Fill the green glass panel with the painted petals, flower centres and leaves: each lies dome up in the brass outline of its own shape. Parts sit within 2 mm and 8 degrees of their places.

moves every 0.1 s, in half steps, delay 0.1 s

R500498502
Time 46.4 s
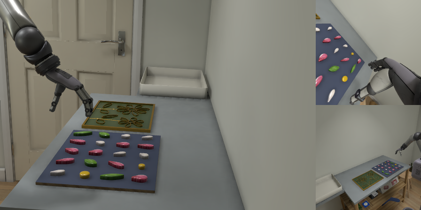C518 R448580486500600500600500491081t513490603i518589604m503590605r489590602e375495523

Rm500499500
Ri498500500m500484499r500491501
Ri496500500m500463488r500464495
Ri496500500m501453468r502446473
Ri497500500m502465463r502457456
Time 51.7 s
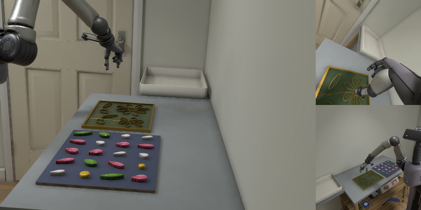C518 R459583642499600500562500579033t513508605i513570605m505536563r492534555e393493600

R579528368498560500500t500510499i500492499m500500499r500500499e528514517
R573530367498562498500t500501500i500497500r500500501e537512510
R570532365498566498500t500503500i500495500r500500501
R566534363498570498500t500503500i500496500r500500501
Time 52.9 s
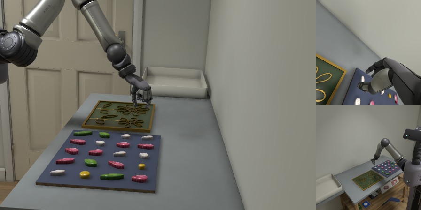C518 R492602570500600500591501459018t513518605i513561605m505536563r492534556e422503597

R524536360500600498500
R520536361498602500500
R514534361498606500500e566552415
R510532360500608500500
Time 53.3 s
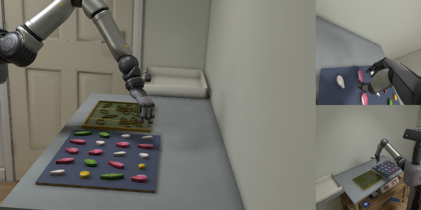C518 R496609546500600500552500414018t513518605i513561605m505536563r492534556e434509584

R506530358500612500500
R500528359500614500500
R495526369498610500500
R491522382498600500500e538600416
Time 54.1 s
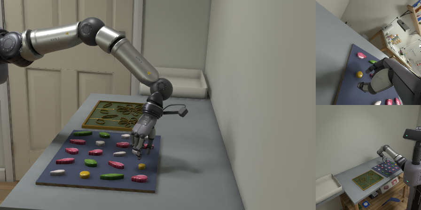C518 R496618504500600501442500418018t513518605i513561605m505536563r492534556e450536555

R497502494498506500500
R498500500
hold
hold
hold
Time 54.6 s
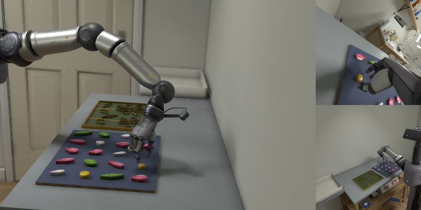C518 R496619503500600500438500421018t513518605i513561605m505536563r492534556e450540553

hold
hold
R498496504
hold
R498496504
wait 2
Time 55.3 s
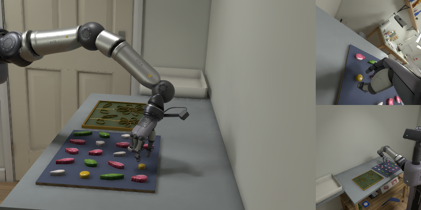C518 R496619503500600500438500421018t513518605i513561605m505536563r492534556e450540553

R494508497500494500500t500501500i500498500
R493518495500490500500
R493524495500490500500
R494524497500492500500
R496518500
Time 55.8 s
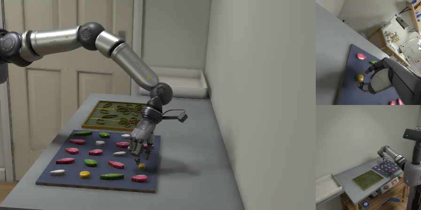C518 R496621502500600500442500419017t513519605i513559605m505536563r492534556e450540553

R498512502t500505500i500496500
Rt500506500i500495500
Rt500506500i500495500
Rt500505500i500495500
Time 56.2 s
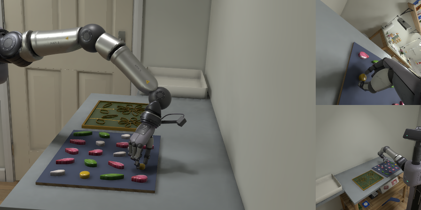C518 R495624502500600500443500418012t513522605i513556605m505536563r492534556e451541553

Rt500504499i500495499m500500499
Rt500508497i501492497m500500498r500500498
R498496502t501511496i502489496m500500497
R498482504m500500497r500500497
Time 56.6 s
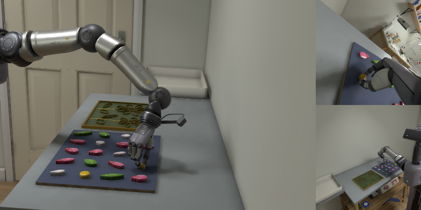C518 R495624502500600500443500418007t513525605i513553605m505536562r492534555e451541553

R497468508500498500500t501511497m500500497
R495462524500492500500t500506499i500495499m500500497r500500498
R493464543500486500500t499500500r500500498
R488470573500476500500t499500500i500500501m500500498r500500498
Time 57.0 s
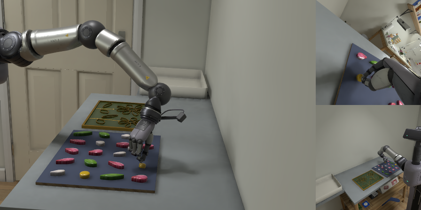C518 R495620503500600500444500417000t514534602i514545603m505536558r492534552e450537555

R484478601500468500500t499494502i499507502m500500505r500500504e481430562
R480486627500458500500t500498501i500502501m500500505r500500504e476430574
R480494627500458500500t500495502i499504502m500500502r500500504e474442571
R484498587500472500500i499502501m500500502
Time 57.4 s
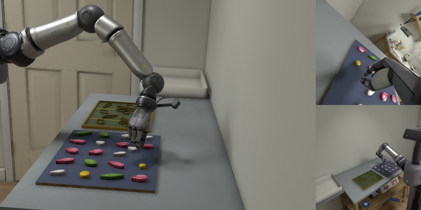C518 R493616519500600500460500408000t513530603i514550605m505536561r492534554e447525565

hold
hold
hold
hold
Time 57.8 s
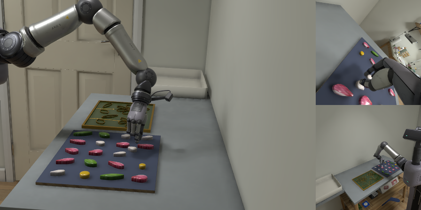C518 R491616529500600500472500404004t513527605i513551606m505536562r492534555e445521572

R498496502
R498496496
R502494484500498500500
R504494464500494500500t500492500i500507500
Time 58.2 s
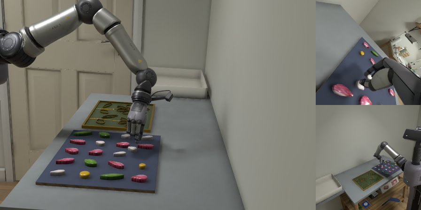C518 R491616529500600500472500404004t513527605i513552606m505536562r492534555e445521572

R509492439500488500500t500490500i500510500
R514496415500486500500
R516504397500484500500
R515512401498484500500e513534455
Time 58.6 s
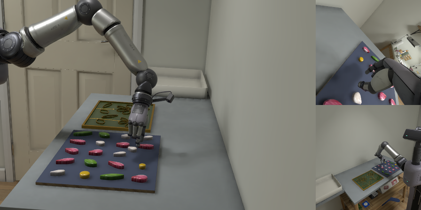C518 R493615520500600500477500403017t513519605i513560606m505536562r492534555e445522567

R513516417498486500500e514538463
R509514443498490498500e512532481
R504512468e511524493
Re508516501
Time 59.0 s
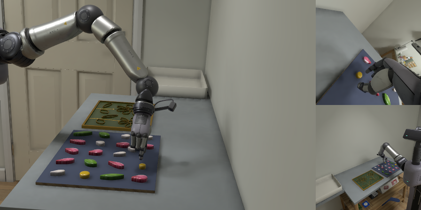C518 R496618505499600500485500401019t512518605i513561606m505536562r492534555e447528560

R500502498
hold
hold
hold
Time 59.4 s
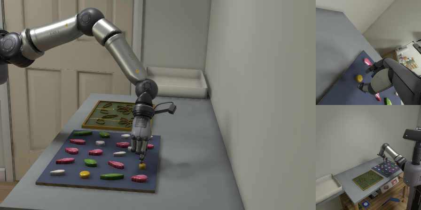C518 R496619503500600500486500401019t512518605i513561606m505536562r492534555e448529560

R498510500500498500500t500502500i500498500
R498520498500496500500t500506499i500493499m500500499r500500499
R498526498t500501500i500498500m500501500r500501500
R498524500r500501500
R498516502500498500500t500499500r500500501
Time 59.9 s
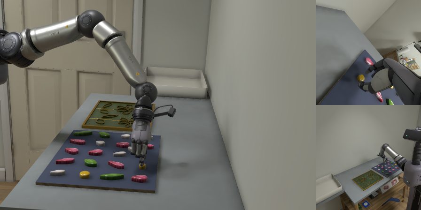C518 R496622502500600500488500401013t513521604i513557605m505536562r492534555e449531560

R498510502t500504500i500495500
Rt500505500i500494500
Ri500494500
Rt500504500i500496500
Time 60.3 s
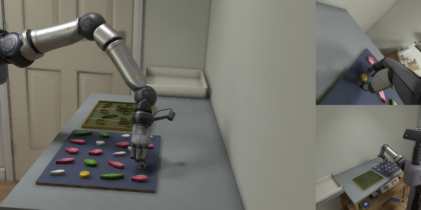C518 R496624502500600500488500401011t513523604i513555606m505537562r492534556e449533560

Rt500501500i500497499
Rt501505499i501493498m500499499r500500499
Rt501509497i502489496m500500497r500500497
Rt501512496i502488496
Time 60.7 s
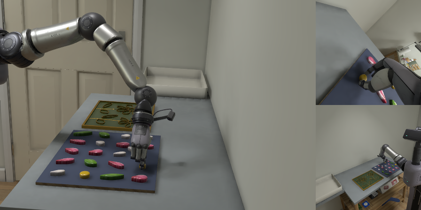C518 R496624502500600500488500401009t512524605i513553606m505537562r492534556e449533560

Rm500500497
R498484504t501512497m500500497r500500498
R497468508500498500500r500500498
R495460524500494500500m500500497r500500498
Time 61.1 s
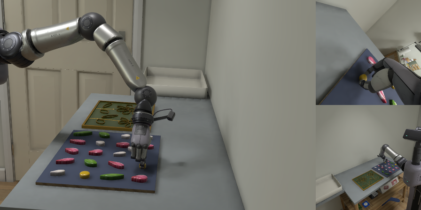C518 R496624502500600500488500401008t513524604i513552605m505537559r492534553e449532560

R493462543500488500500
R488470573500478500500m500500498r500500498
R484480601500470500500m500500498
R480488627500462500500e474452584
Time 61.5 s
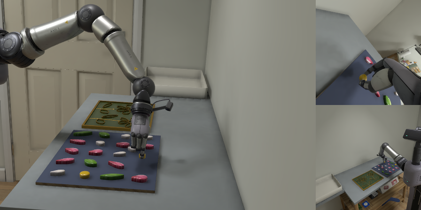C518 R495618509500600500495500400008t513524604i513552605m505537556r492534551e447526565

R478494640500456502500m500500498r500501498
R475498648500454502500
R475500648500454500500
R475500650500454500500
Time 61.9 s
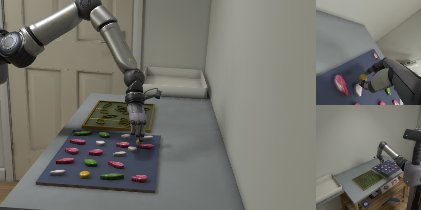C518 R492616532500600500520500402008t513524604i513552605m506537553r492535548e442518582

R475498650502454500500m500501499r500501499
R475498650502454502500
R475498648502454500500e441490578
R477500648500454500500e438494571
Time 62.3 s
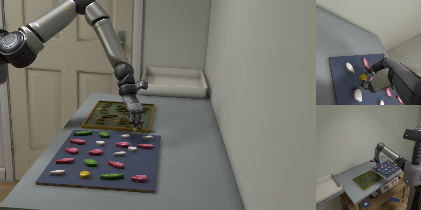C518 R488616558500600500546500411008t513524604i513552605m506538553r492536547e433515601

R477500646500454500500
R476504636500456500500
R478508624502462500500
R483516599502470500500
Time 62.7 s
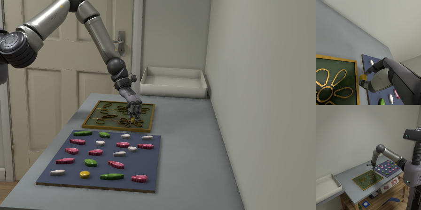C518 R484617584500600499569499428008t513524604i513552605m506538552r492536547e422515613

R488520573502478502500
R493524543500486500500
R496522522500492500500
R497518508
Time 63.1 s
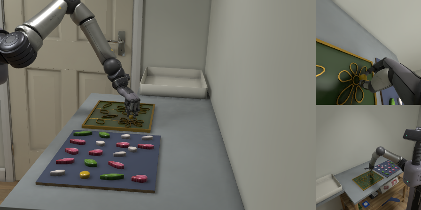C518 R482620598500600500579500439008t513524604i513552605m506538552r492536547e417518620

R498512502
R498506500
hold
hold
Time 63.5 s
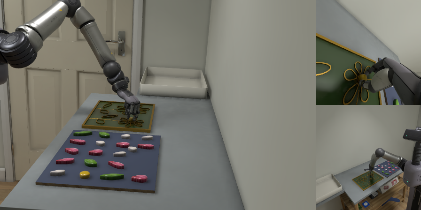C518 R482623599500600500580500440008t513524604i513552605m506538552r492536547e417521622

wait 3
R498498498
hold
hold
R498500498
R498502498
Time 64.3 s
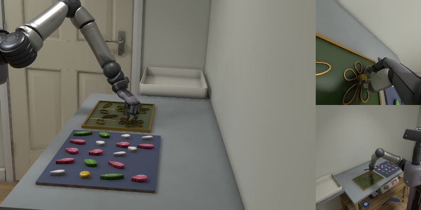C518 R482623599500600500580500440008t513524604i513552605m506538552r492536547e417521622

R498504498
R498504498
hold
Rt502509498i501492498
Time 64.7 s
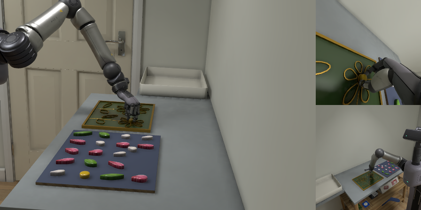C518 R482624599500600500580500440008t513524604i513552605m506538552r492536547e417522622

R498500500t500503499i500497499
Rt500499500i500501500
Rt500498500i500502500
Rt500497500i500504500
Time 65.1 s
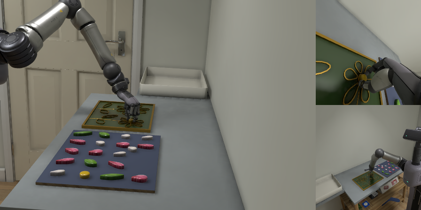C518 R482624599500600500580500440010t513522604i513553605m506538552r492536547e417522622

hold
hold
hold
R498496500
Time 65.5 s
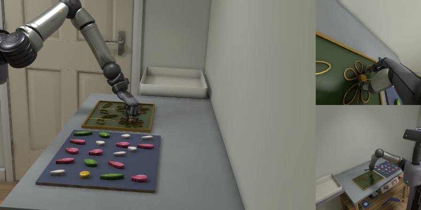C518 R482624599500600500580500440014t513520604i513556605m506538552r492536547e417522622

R498484500
R498472498i500501500m500499503r500499503
R497464490500502500500i500502500m500498506r500498505
R497464475500506500500i500503500m500499507r500498505
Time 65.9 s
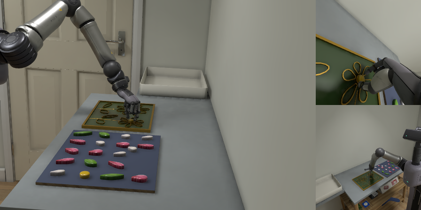C518 R482622599500600500580500440014t513520604i513557605m506537554r492535549e417520621

R495470451500510500500m500499506r500499505
R496476425500516500500m500500504
R494484397500524500500r500500503
R494490377500528500500
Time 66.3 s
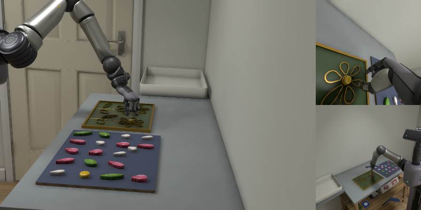C518 R481617589500600500576500435015t513520604i513559605m506536561r492534554e417515617

R494496362500532500500m500500501
R492498356500534500500
R493498352500534500500
R493498352498534498500
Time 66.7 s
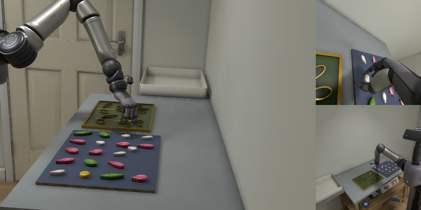C518 R481616565499600500562501421015t513520604i513559605m506536562r492534556e424514610

R493498352498534498500
R492500356498532500500
R491504366500530500500
R492508378498528500500
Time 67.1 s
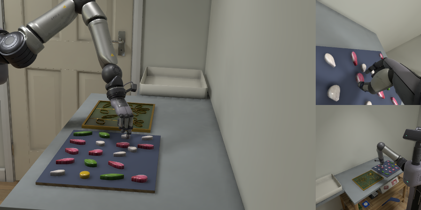C518 R480616540500600500545500411015t513520604i513559605m506536562r492534556e434515597

R493514403498522500500
R496516429498516500500
R497514457498510500500
R498510480
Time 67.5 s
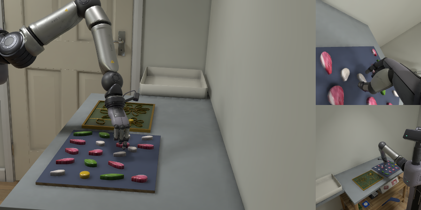C518 R479619523500600500533500406015t513520604i513559605m506536562r492534556e441518585

hold
R498502500
hold
hold
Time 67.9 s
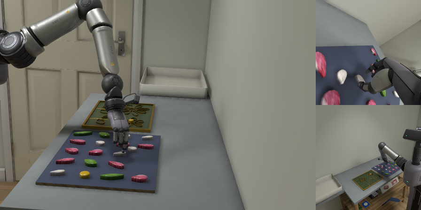C518 R479620521500600500532500405015t513520604i513559605m506536562r492534556e443520583

hold
hold
R500498504
hold
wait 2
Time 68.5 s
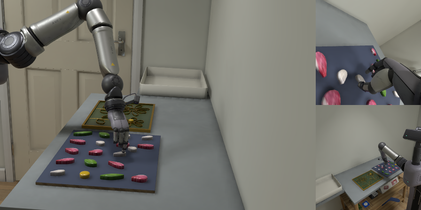C518 R479620522500600500532500405015t513520604i513559605m506536562r492534556e443520584

R498508500500502500500t500502500i500498500
R498516502t500504499i500496499r500500499
R498520502500504500500t500501500i500498500r500501500
R498518502t500503500i500498500
R498512502t500499501i500500501r500500501
